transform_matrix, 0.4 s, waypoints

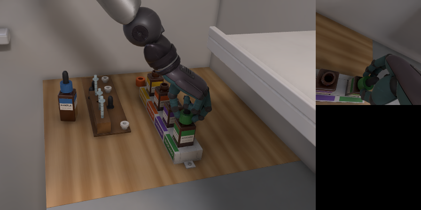R 488 -424 115, 0 1 -100, 53 -84 -1, 24, tips 15 28 124, 24 66 125, 6 67 125, -10 40 61, -21 40 54. Base. Camera -84 -709 534, 71 46 -53, 57 -82 7
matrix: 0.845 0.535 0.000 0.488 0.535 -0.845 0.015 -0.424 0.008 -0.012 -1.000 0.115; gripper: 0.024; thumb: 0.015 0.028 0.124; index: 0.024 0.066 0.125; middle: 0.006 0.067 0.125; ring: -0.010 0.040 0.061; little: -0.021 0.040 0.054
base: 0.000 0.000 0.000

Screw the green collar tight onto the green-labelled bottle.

matrix: 0.972 -0.236 -0.002 0.489 -0.236 -0.972 0.000 -0.424 -0.002 0.001 -1.000 0.116; gripper: 0.009; thumb: 0.017 0.048 0.118; index: 0.022 0.055 0.122; middle: 0.006 0.055 0.121; ring: -0.010 0.041 0.057; little: -0.021 0.040 0.052
